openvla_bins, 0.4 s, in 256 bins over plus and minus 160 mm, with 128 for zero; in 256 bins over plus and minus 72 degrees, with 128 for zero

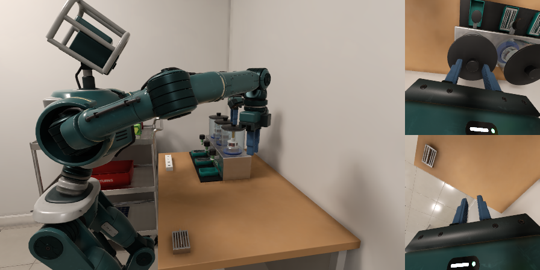R 152 45 709, 0 97 25, 57 -20 80, 22. L 155 -69 1154, 0 97 26, -9 -25 96, 46. Base. Camera 504, 0 -97 -25

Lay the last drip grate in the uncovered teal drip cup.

128 128 128 128 128 128 52 115 115 93 128 137 127 56 128 128 128
